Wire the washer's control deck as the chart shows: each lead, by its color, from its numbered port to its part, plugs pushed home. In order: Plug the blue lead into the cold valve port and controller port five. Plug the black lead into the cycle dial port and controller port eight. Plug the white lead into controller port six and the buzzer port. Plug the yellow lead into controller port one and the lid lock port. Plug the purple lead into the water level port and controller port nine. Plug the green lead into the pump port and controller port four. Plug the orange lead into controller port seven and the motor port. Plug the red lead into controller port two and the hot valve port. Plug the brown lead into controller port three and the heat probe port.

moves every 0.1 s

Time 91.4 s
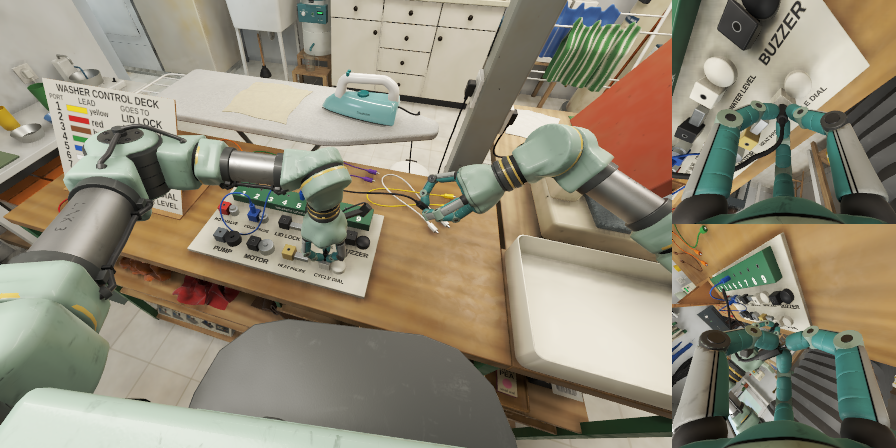C551 R545610343430571508525535410011t500485632i511505632m489507632e623577279 L492633331499600501580501440009t500511646i513492644m490493646e423565326

Lt500503500i502499500m498499500
L499499499t500505500i503498500m496498500
Lt500509500i507496501m492496500
L499496499t500507500i505497502
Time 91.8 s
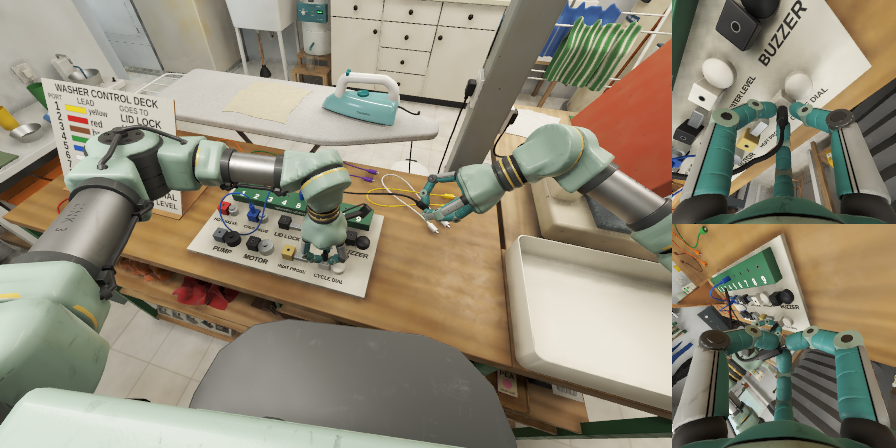C551 R545610343430571508525535410011t500485632i511505632m489507632e623577278 L492633330499600500580501440020t500518646i517490644m486491646e423565326

L499490499i502499502m496498501
L499482499t500504500i502499501m495498500
L499471499m496498500
L500461500m497499500
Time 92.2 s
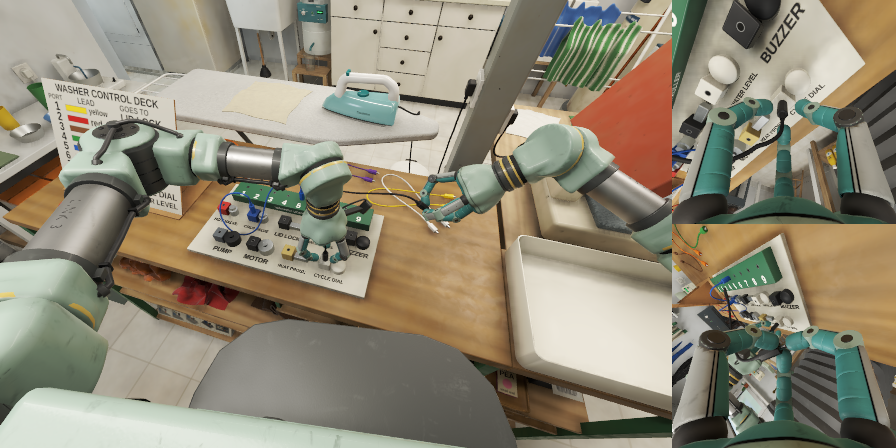C551 R545610343430571508525535410011t500485632i511505632m489507632e623577278 L492629331499600500580501441031t500524646i520488646m480488646e423562326

L505452501499498496500t500501500
L513447505498494491500e496482500
L527448510496488482500e495497499
L539452515494483474500e496513498
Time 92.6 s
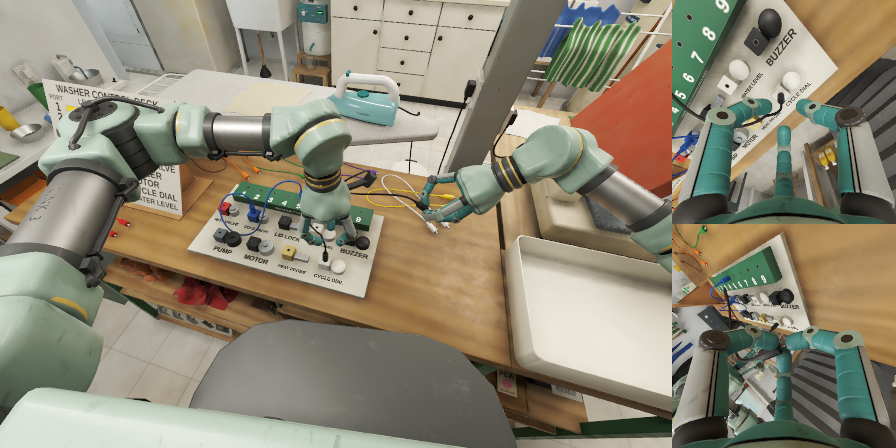C551 R545610343430571508525535410011t500485632i511505632m489507632e623577278 L496613332508600499583493445033t500525646i521488646m478488646e422556327

Ri499500500m504493496 L550459519491479468500e500530498
L555462522488477464500e507538498
Re500498502 L557465523485477464500
L554468521484479465500
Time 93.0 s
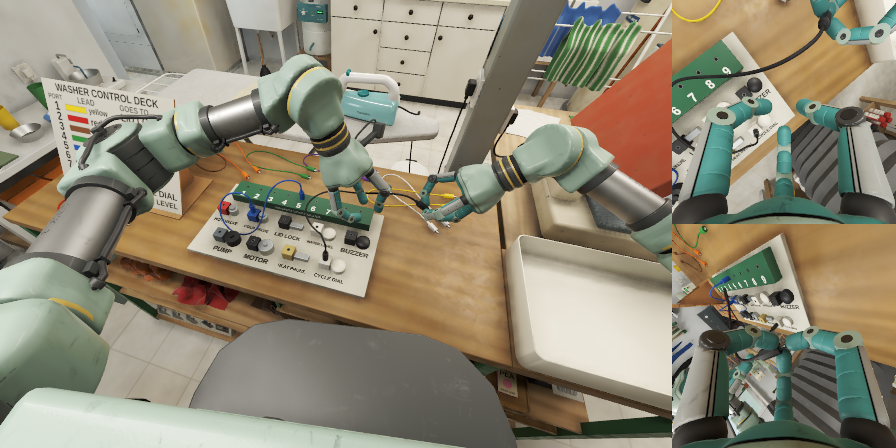C551 R545610343430571508525535410011t500485632i510505632m489507632e623576278 L515599339545589494584455470033t500525646i521488646m478488646e423565326

L544473517486483472500
L531481512490488479500
L517489506494493488500
hold
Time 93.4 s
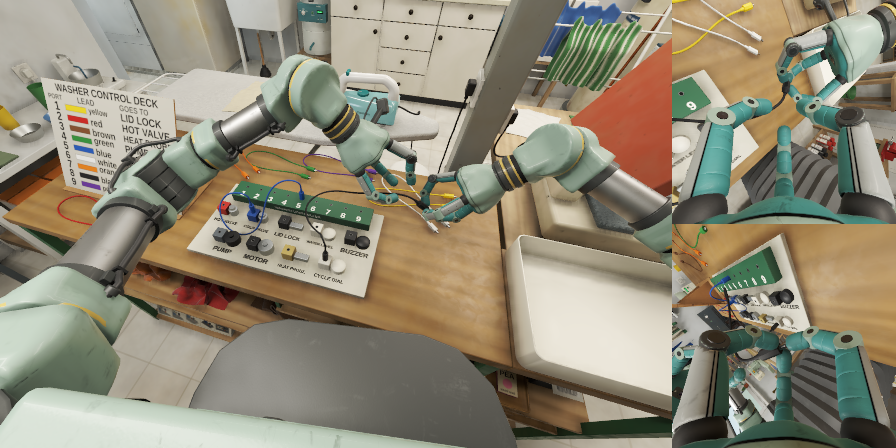C551 R545610342430571508525535410011t500485632i510505632m489507632e623576278 L529591344569572492572431491033t500525646i521488646m478488646e428575325

R499498499
hold
hold
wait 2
L505497498500500498500
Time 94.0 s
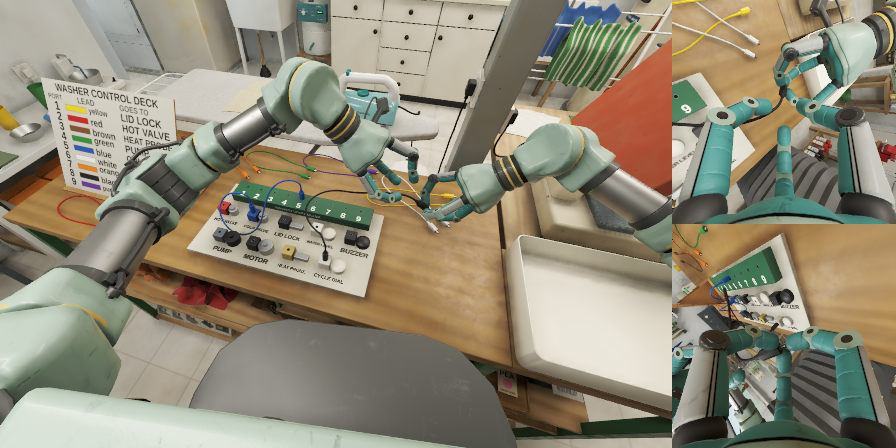C551 R545609342430571508525535410011t500485632i510505632m489507632e623576278 L529591344570571492571430492033t500525646i521488646m478488646e428576325

L512497497500500497500
L522499496500500495500
L527504495500500495500
L525511496
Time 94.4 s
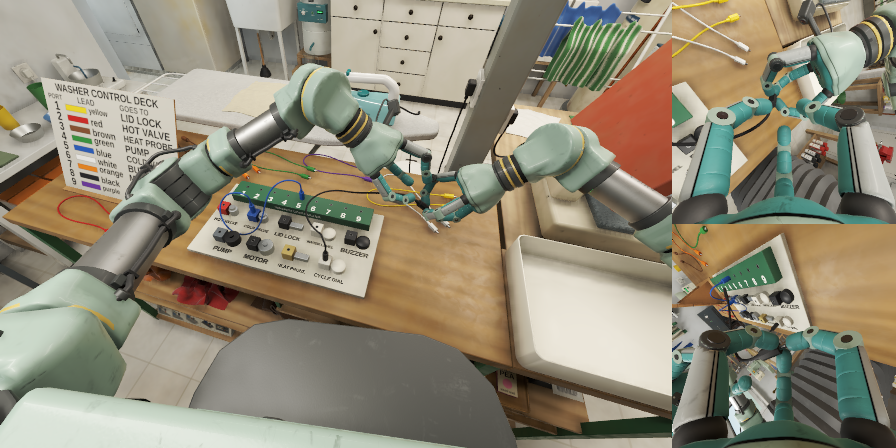C551 R545609343430571508525535410011t500485632i510505632m489507632e623576278 L537591343573567492567426492033t500525646i521488646m478488646e432578325

L517518497t500497500i498501500m503501500
L505521498t500495499i494503498m506504498
L497523498t500498500i498501500m502501500
L496520499t500495498i493504497m507504497
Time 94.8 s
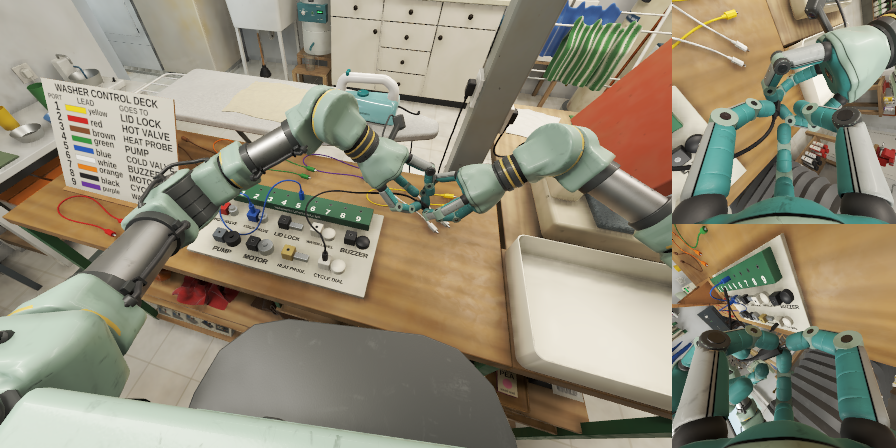C551 R545609342430571508525535410011t500485632i510505632m489507632e623576278 L539599343574567492566426492025t500521646i518490645m482490646e434583323

L500517499t500498501i500500501m501500501
L504511499t500497501i499501501m502501501
L506507498t500498501i499500502m501500502
L505503498t500496500i498502501m503502501
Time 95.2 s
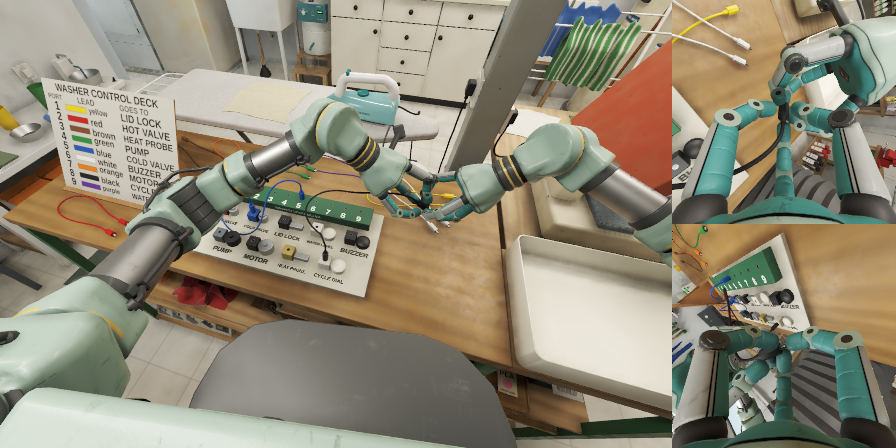C551 R545609342430571508525535410011t500485632i510505632m489507632e623576278 L541603343574567492566426492019t500517646i516491646m485491647e435586322

Lt500495500i497502500m504502500
Lt500495500i496503500m505503500
Lt500495500i496502500m505503500
Rt500505497i499501500m503494497 Lt500499500i498501500m505503500
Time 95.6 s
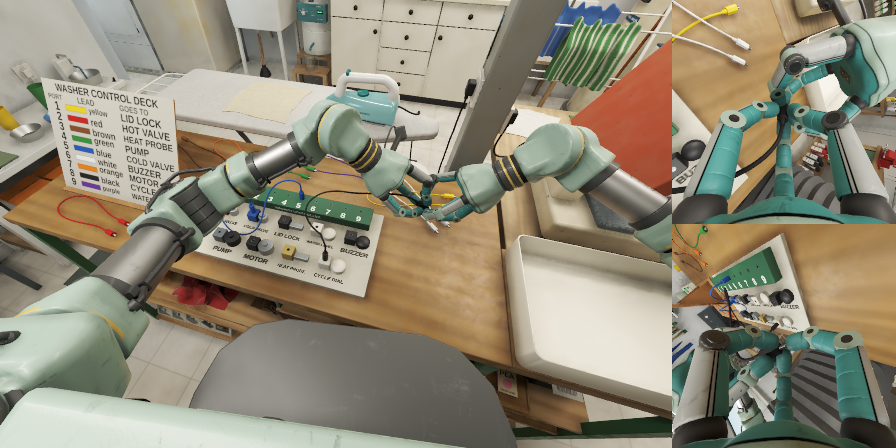C551 R545609342430571508525535410011t500485632i510505632m489507632e623576278 L541603343574567492566426492011t500513647i513492647m489493648e436586322

Rt500504498i500501501m503495498 Lt500495497i493504496m507505496
Lt500485491i481511487m519511486
Rt500504497 Lt500476485i471517477m528517476
Rt500503498i498499497m502497498 Lt500475484i469518475m529518474
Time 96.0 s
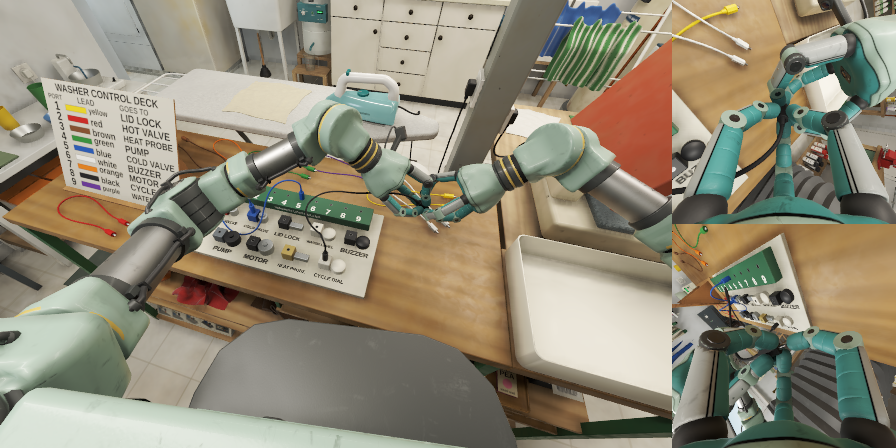C551 R545609342430571508525535410011t500485632i510506633m488507632e623576278 L541603343574567492566426492007t500511646i512494646m491494646e436586322

Lm529517475
Ri499499498
Lt500477485
Rm503496497
Rt500504498m504496497
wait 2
Rt500502499m502498499
Rt500499500m501500500
Rt500498500i501501500m499501500
Rt500497500i503502500m497501500
Rt500496499i504502500m496502499
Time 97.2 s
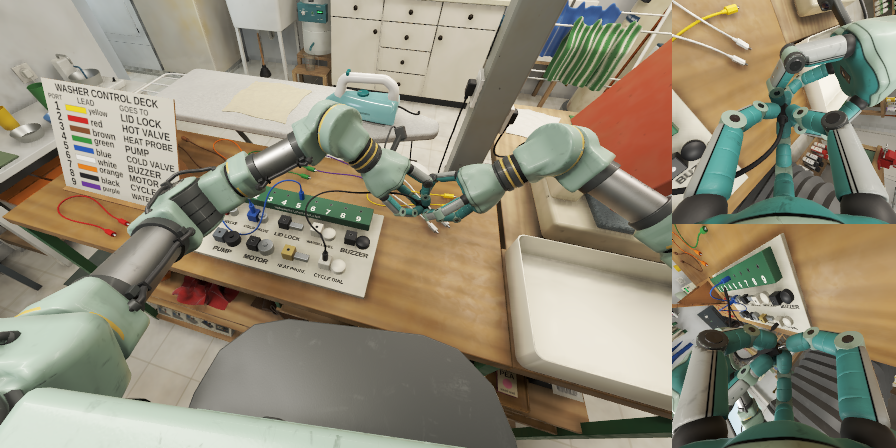C551 R545609342430571508525535410014t500482632i510506630m487508632e623576278 L541603343574567492566426492007t500511645i512494646m491494646e436586322

Rt500492501i509505501m492504500
Rt500493500i509505501
Rt500496501i507504502m495503501
Rt500499500
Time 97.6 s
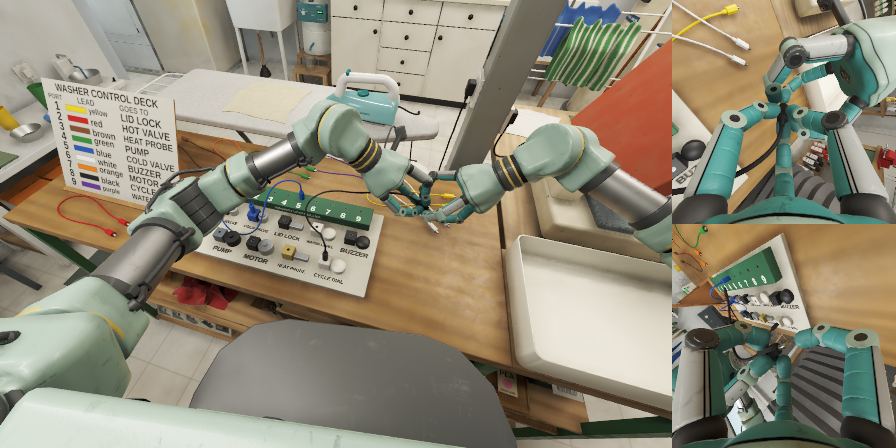C551 R545609342430571508525535410031t500475632i519511632m480512632e623576278 L541603343574567492566426492007t500511645i512494646m491494646e436586322

Ri502501501
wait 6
R501498499
R506498498
R515497497 L497499500
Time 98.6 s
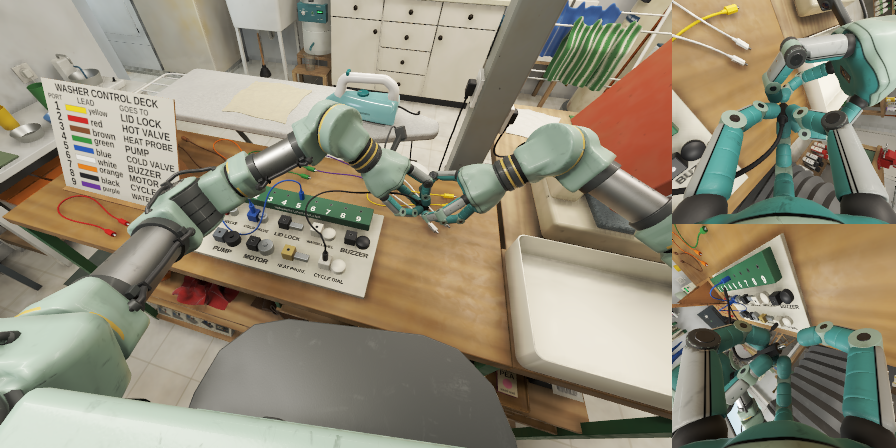C551 R546609342430571508525535410033t500475633i521512632m479512633e624575278 L541603343574567492566426492007t500511645i512494646m491494646e436586322

R527495495 L494499503501500503500
R538492495499501499500 L485500510502500509500
R546489496497503498500 L473500520503500519500
R545491502491509494500 L459501532503500528500e504448516
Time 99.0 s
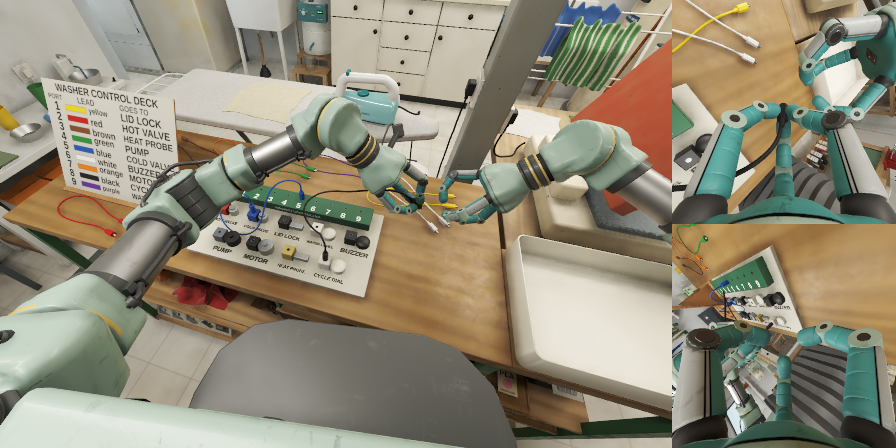C551 R557608341431572508525534409033t500475633i521512632m479512633e628573273 L537604346568573493573432491007t500511645i512494646m491494646e435581324

R536496510483518489500 L448502542504500537500
R522504519476529483500 L441504547504500541500
R509511527471538478500 L439505548505500542500
R501516531470545475500 L444510543505500538500
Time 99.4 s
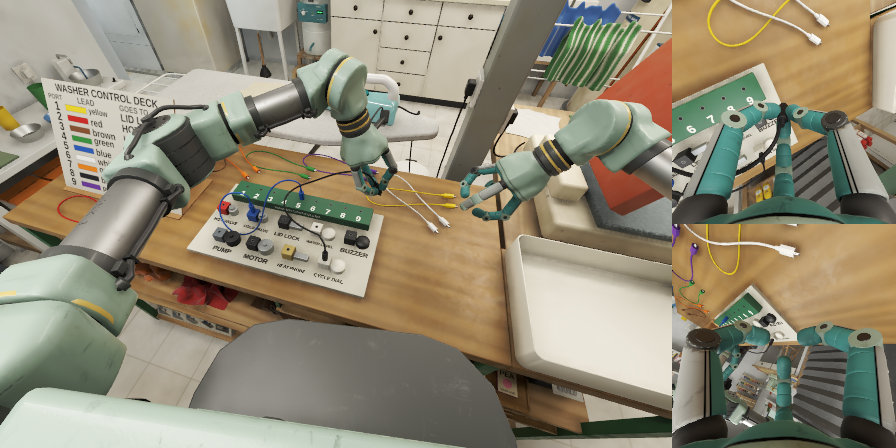C551 R567609347445583507501509400034t500475633i521512632m479512633e626566277 L518607361530595496595469489007t500511645i512494646m491494646e439559329

R498517533473549473500 L455517534504500531500
R497518533477552472500 L470525522503500521500
R497519533482553471500 L484530511502500512500
R497521530487549473500 L493529504
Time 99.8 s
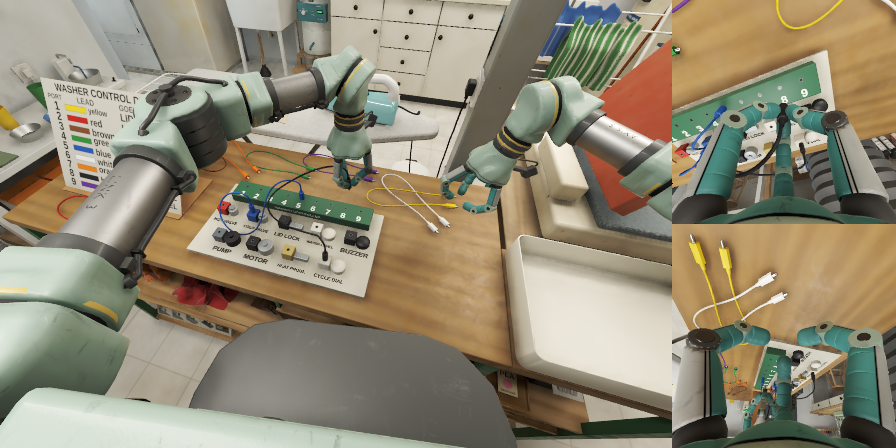C551 R568616358477597502445489417034t500475633i521512632m479512633e613561293 L505614371502600499599498488007t500511645i512494646m491494646e447553329

R497522524492541477500 L497524500
R498521516496528484500 L498515499
R499518508499516491500
R500512502
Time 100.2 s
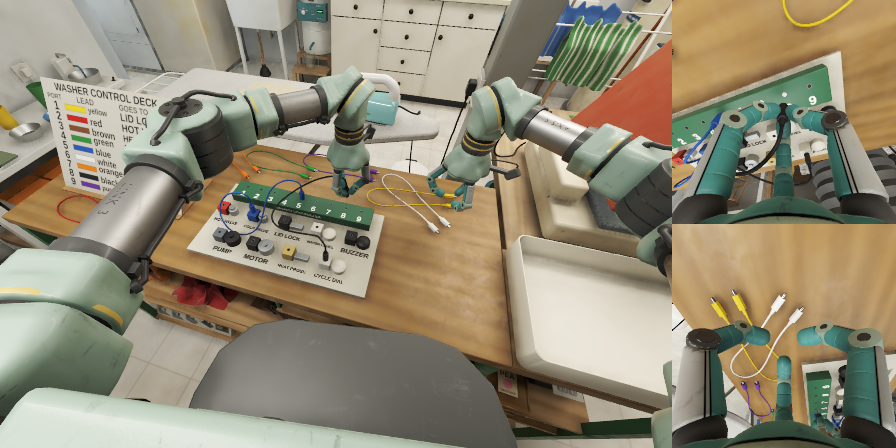C551 R569623365499600499416499445034t500475633i521512632m479512633e602561302 L505621371500600500599500488007t500511645i512494646m491494646e448557329

R500506499
hold
hold
R498499499
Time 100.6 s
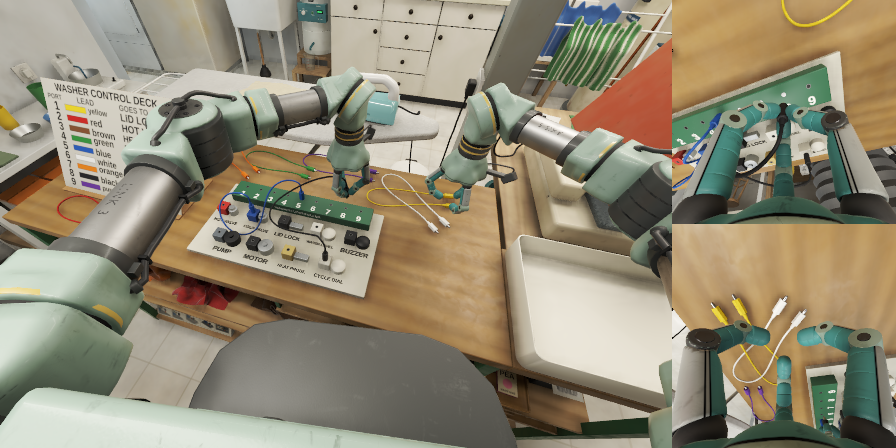C551 R569625365500600500415500447034t500475633i521512632m479512633e601562302 L505621371500600500599500488007t500511645i512494646m491494646e447557329

hold
hold
hold
L499499498
L499502498
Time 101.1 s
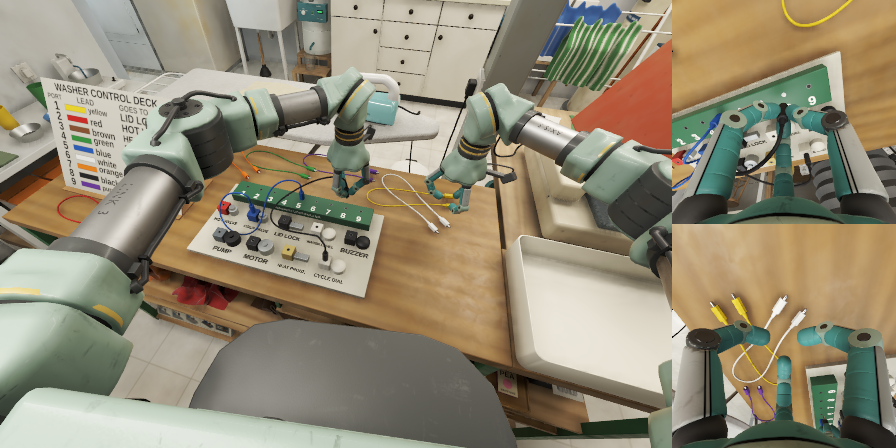C551 R569625365500600500415500447034t500475633i521512632m479512633e601562302 L505621371500600500599500488007t500511645i512494646m491494646e448557329

L499505497500500501500
L499511497
L500515497501500502500
L500518497
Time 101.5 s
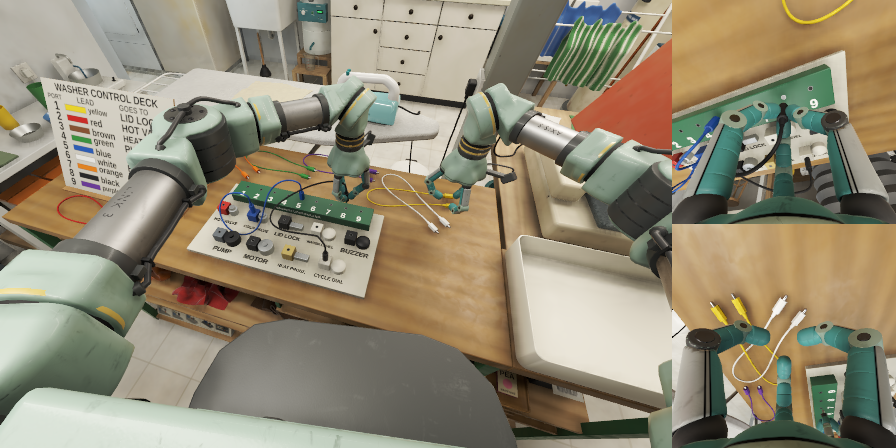C551 R569625365500600500415500447034t500475633i521512632m479512633e601562302 L505625370499600500599501488007t500511645i512494646m491494646e448559329

L500518498
L499516498
L499514498
L499511499
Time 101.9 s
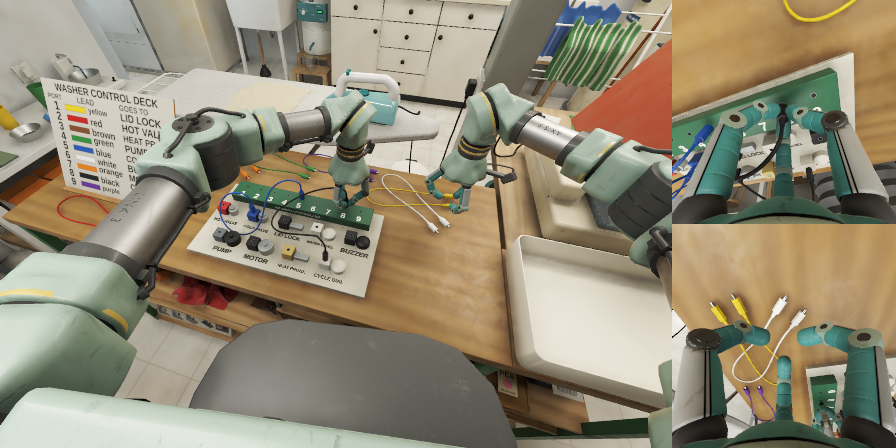C551 R569625365500600500415500447034t500475633i521512632m479512633e601562302 L505630370498600501599502488007t500510645i512493646m491494646e449562329

L499511499
L499511499
L499511499
Lt501478486i470518475m528517477
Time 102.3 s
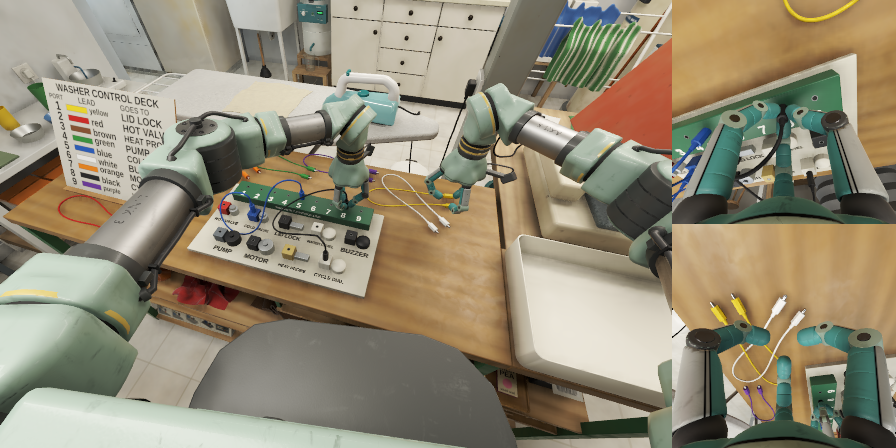C551 R569625366500600500415500447034t500475633i521512632m479512633e601562303 L505632371498600501599502488007t500510645i512493646m491494645e450563329

Lt501477486
L499506498t501478486
Lt501478486
Lt501478486
Lt501478486
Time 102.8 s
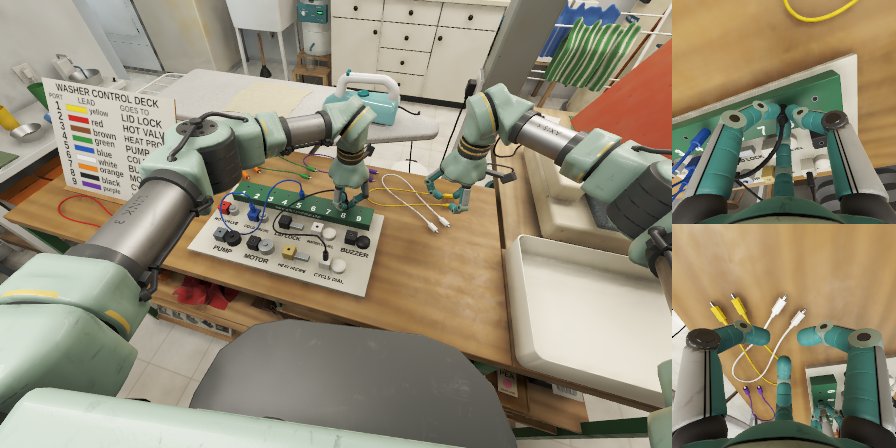C551 R569625366500600500415500447034t500475633i521512632m479512633e601562303 L505632371498600501599502488007t500510645i511493645m491494645e450564329

R501502499 Lt501488494i484510490m516509490
R503508497 L499505499t500500501i499500500m501500500
R507519495 L499504499t500502500i501500500m499500500
R511531492 L499503499t500503500i502499500m498499500
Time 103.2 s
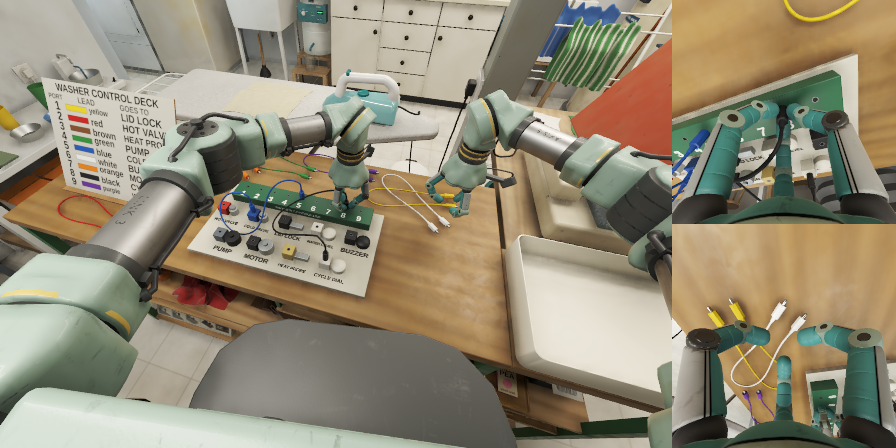C551 R570629365500600500415500447034t500475633i521512632m479512633e602564302 L505633371498600501599502488011t500512646i513492646m489493646e450564329

R512537491 L499500498t500503499i502499499m498499499
R510538490 L499497498t500507500i505497500m494497500
R507533493 L499495498i505497500m493496500
R503528496 L498494498t500505501i503498501m495497501
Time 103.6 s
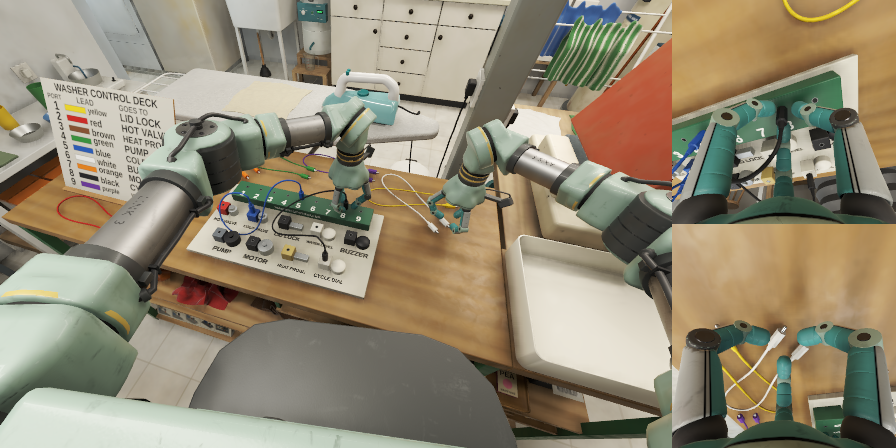C551 R573642362500600500415500447034t500475633i521512632m479512633e604571299 L505633370498600501599502488023t500519646i518490646m483490646e449564328

R501522498500497499500t500502499i498499499m502499499 L498490499
R499515499500492499500t500504499i495497498m505497498 L498483499e501496500
R499508500500483499500t500502499i499499499m501499499 L499471499t500505500i503498500m497499500
R500503499500474500500t500500501i501501501m499500501 L500458498500500498500
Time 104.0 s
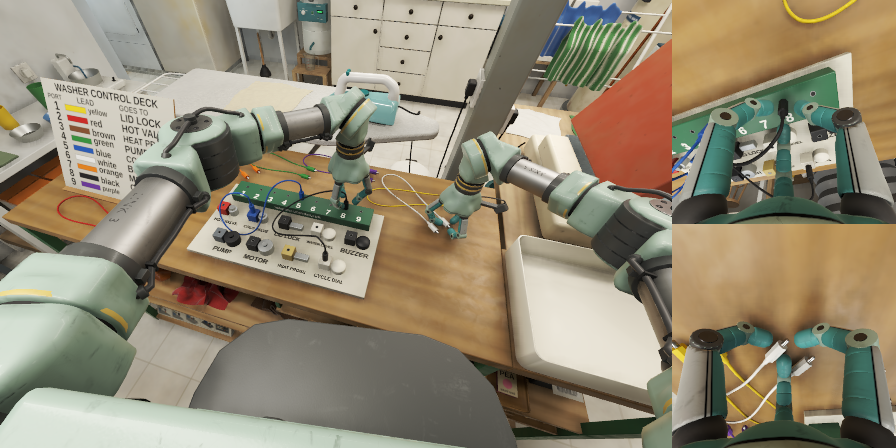C551 R574648362500600499422500437028t500478632i519511631m481511631e602574298 L505627370498600501599502488029t500523646i519489646m480489647e449562328

R501501499501470500500t500503501i497498501m503498501 L505449497499500492500m497499500
R501499499501471500500i497498501m503498501 L512445496497500482500
R500499499500478500500t500505500i496498500m504498500 L523450494496500469500
R499499499500486500500t500504500i496498500m504498500 L533458493494500455500
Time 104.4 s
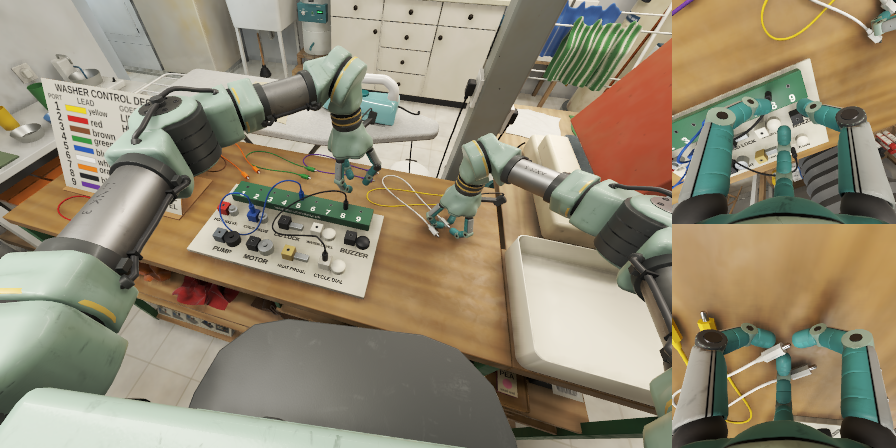C551 R574648362500600500445500416021t500482632i516509632m484509632e602573299 L511610369521598498597479488034t500525646i521487646m478488647e443556329

Rt500504500i496498500m504498500 L536468493493500450500
Rt500504500i496498500m504498500 L533475494494500452500
R500499499500499500500t500499500i496498500m501500500 L524482496496500464500
Rt500500499i498499498m502499498 L515490497497500477500
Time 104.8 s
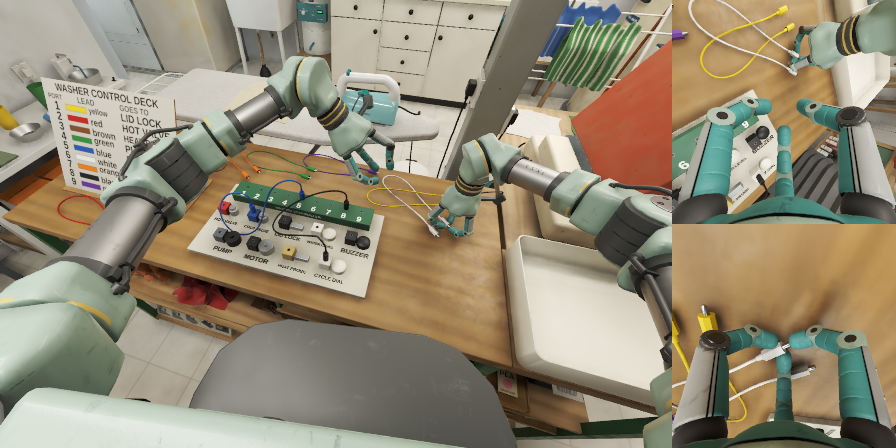C551 R574648362500600500449500414015t500483633i512507633m486508633e603573299 L523601368565575492575434491034t500525646i521487646m478488647e433570327

Rt500503497i496497496m505497496 L508495498
Rt500505496i495497495m507496495 L503498498
R499493499t500505497i495497497 L501499498500500498500
R499484499m505496497
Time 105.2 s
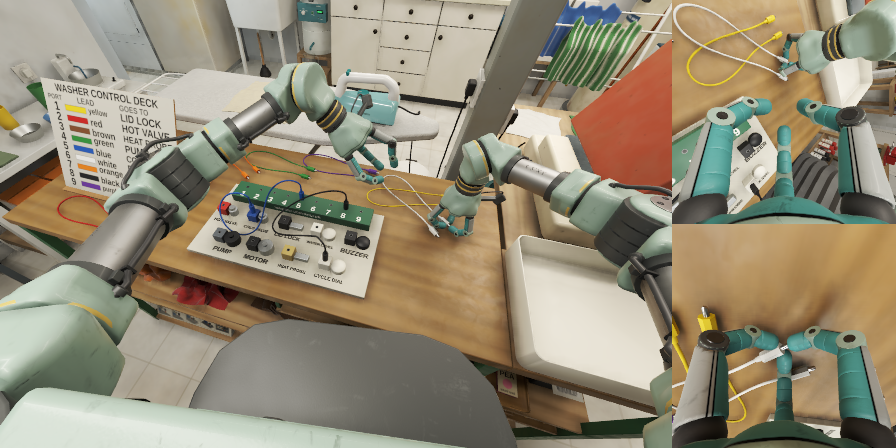C551 R574648362500600500449500414012t500485631i511506631m488507631e602573299 L525601367570571491570429492034t500525646i521487646m478488647e432574326

R498472499500499501500t500504499i497498499m504496498
R496461499501495504500t500503499i498499499m503497498
R492454499502488510500m503497498
R487452499504480517500
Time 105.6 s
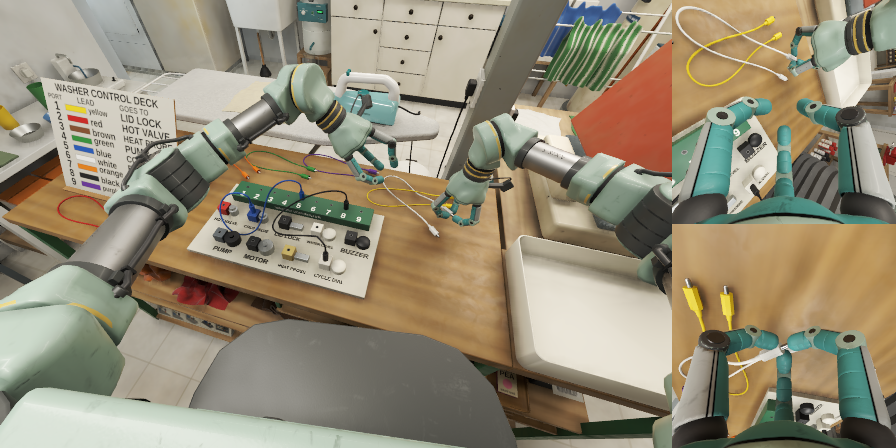C551 R573635362494600501455498410013t500484632i511506631m488507632e606567298 L525601367570570491570429491034t500525646i521487646m478488647e432574325

R483456500507473522500
R479462500510468526500t500504498i497498498m504496497 L501498498
R478470501514466528500i496498498m505495497 L504498498
R477478500517466528500t500505497m505495496 L510498497
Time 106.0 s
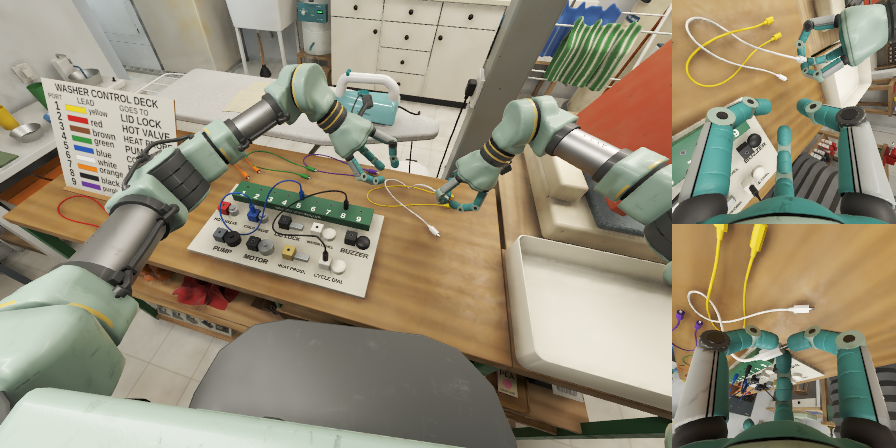C551 R565623363464593504491501400012t500485632i511506631m488507632e611565294 L525601367570570491570429492034t500525646i521487646m478488647e432574326

R477486500520467528500i496497498 L517499496
R478490501522470527500 L523499495
R481494501521475523500 L526499495
R485496500517482518500 L527498495e527501501
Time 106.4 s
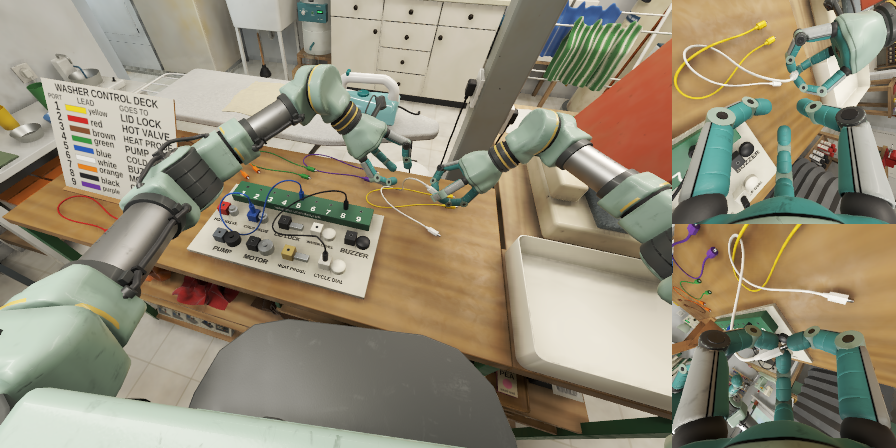C551 R557620364436577508520526406012t500485632i511506631m488507632e613572291 L533601366570571491570429491034t500525646i521487646m478488647e438574326

R489497499512488511500 L523498496
R493497499506494506500 L517498496
R496498499 L510499497
hold
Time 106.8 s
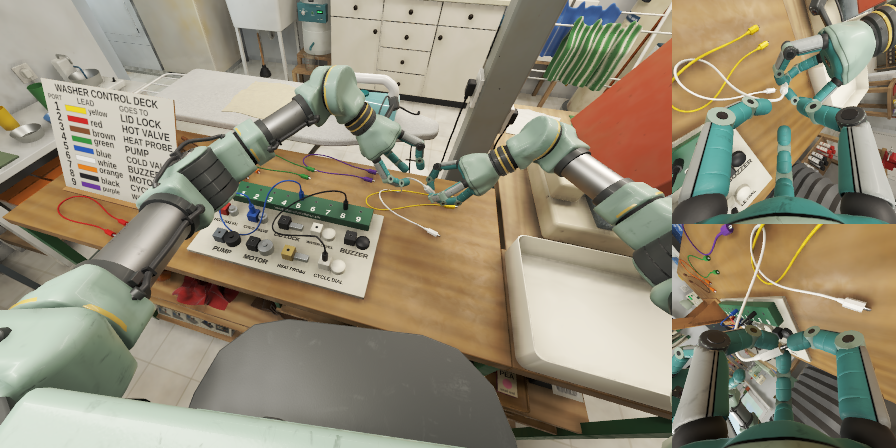C551 R555620364430571508525535410012t500485632i511506631m488507632e613576290 L539601366570571491570429491034t500525646i521487646m478488647e444574327

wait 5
L499498499
hold
hold
hold
L505497499499501500500
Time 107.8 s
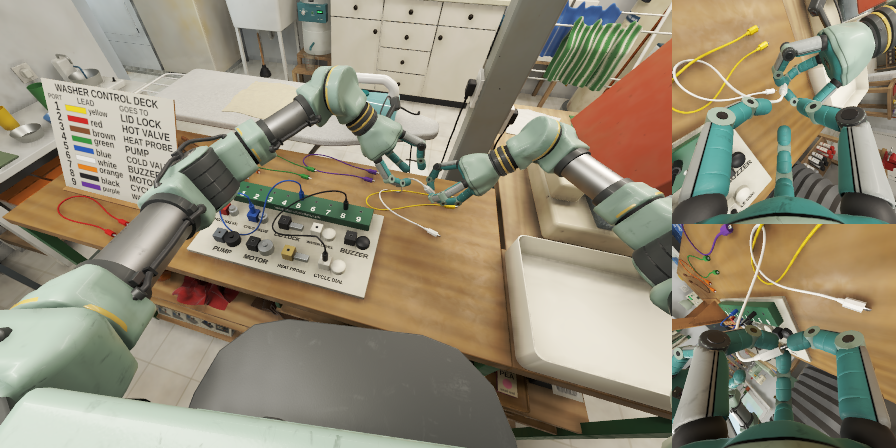C551 R555620364430571508525535410012t500485632i511506631m488507632e613576290 L539601366570571491570429491034t500525646i521487646m478488647e444574327

L513496499498502500500
L524498499496503500500
Ri497498499m505494496 L529502499496504500500
L527510498497503500500
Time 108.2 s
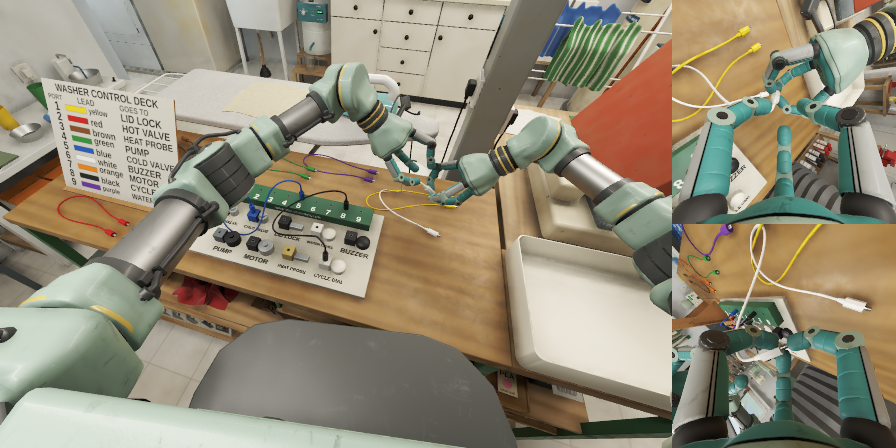C551 R555620364430571508525535410012t500485632i511506631m488506632e613576290 L546601366570570487570429492034t500525646i521487646m478488647e453572327

L518516497498502500500t500497500i498502500m503501500
L506522497t500495499i494504498m507504498
L496522498t500498500i498501500m502501500
L495520498t500495498i493504497m507504497
